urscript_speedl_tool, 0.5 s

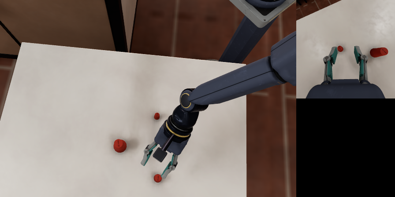R 25 745 50, -35 74 -57, -85 0 53, 50. Camera 1600, 1 95 30, 100 -1 0

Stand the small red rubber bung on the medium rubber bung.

speedl(in_tool([-0.006, -0.037, 0.010, 0.03, 0.00, -0.03]), a=5)
rq_move(122)
